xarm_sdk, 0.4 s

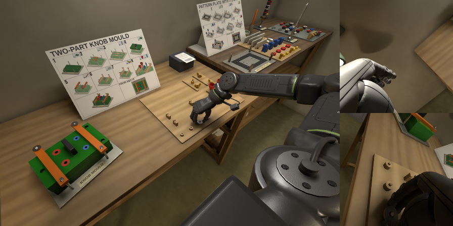R 389 -429 26, 0 0 -100, 49 87 0, 18, tips 13 22 105, 20 53 106, 5 52 106, -8 34 56, -18 33 50. L 476 342 345, 0 0 -100, -100 0 0, 81, tips 13 10 103, 18 -89 104, 3 -90 105, -11 -90 102, -24 -88 86. Base. Head -38 46. Camera 115 -51 536, 55 -43 -72, -62 -78 0
right.set_servo_cartesian([389.3, -429.1, 25.6, -180.0, 0.3, 150.4])
right.set_gripper_position(193)
right.move_thumb(12.9, 21.6, 105.3)
right.move_index(20.4, 52.7, 106.0)
right.move_middle(5.0, 52.2, 106.0)
right.move_ring(-8.3, 33.6, 56.0)
right.move_little(-18.2, 32.5, 50.5)
left.set_servo_cartesian([476.3, 341.9, 345.3, 179.9, 0.0, -89.9])
left.set_gripper_position(850)
left.move_thumb(12.6, 10.3, 103.3)
left.move_index(17.7, -89.0, 104.3)
left.move_middle(3.4, -89.5, 105.2)
left.move_ring(-10.6, -90.1, 102.1)
left.move_little(-23.7, -87.9, 85.7)
base.move(0.0, 0.0, 0.0)
head.move(-38.3, 45.7)

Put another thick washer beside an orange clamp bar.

right.set_servo_cartesian([389.3, -428.7, 36.0, -180.0, 0.1, 150.3])
right.set_gripper_position(22)
right.move_thumb(13.7, 33.0, 101.8)
right.move_index(19.5, 49.0, 104.9)
right.move_middle(5.0, 48.5, 104.0)
right.move_ring(-8.3, 33.6, 52.6)
right.move_little(-17.2, 32.5, 48.5)
left.set_servo_cartesian([476.5, 341.8, 345.2, 179.9, 0.0, -90.0])
base.move(0.0, -0.1, 0.0)
